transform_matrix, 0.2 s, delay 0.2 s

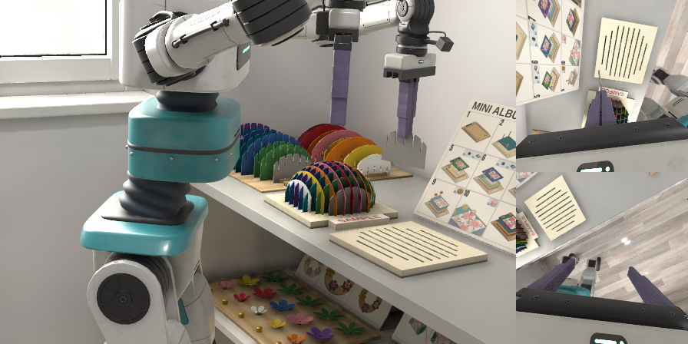R 329 -200 326, 0 0 -100, 0 -100 0, 128. L 470 204 217, 0 0 -100, -59 -81 0, 1. Base. Camera 334 -1607 573, -9 96 -25, 99 11 4
right matrix: 1.000 0.000 0.001 0.329 0.000 -1.000 0.000 -0.200 0.001 0.000 -1.000 0.326; gripper: 0.128
left matrix: 0.808 -0.589 -0.001 0.470 -0.589 -0.808 0.002 0.204 -0.002 -0.001 -1.000 0.217; gripper: 0.001
base: 0.000 0.000 0.000

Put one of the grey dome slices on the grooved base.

right matrix: 1.000 0.000 0.000 0.329 0.000 -1.000 0.001 -0.200 0.000 -0.001 -1.000 0.326
left matrix: 0.626 -0.780 0.008 0.520 -0.780 -0.626 0.001 0.143 0.005 -0.007 -1.000 0.161; gripper: 0.000
